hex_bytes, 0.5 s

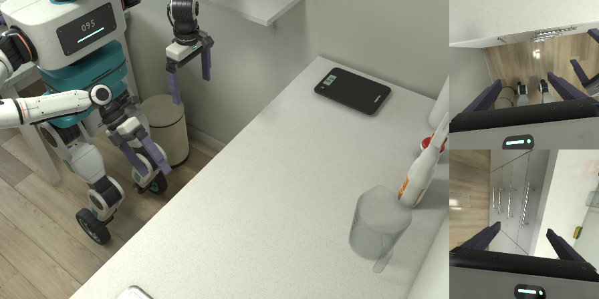R -227 909 756, 51 77 -38, 62 -63 -47, 128. L -119 782 972, -1 100 0, -60 -1 -80, 128. Base. Camera 1837, -2 74 68, 100 3 0

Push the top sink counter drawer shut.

7C98197B681F7EB80E008800800800800800800000800800800
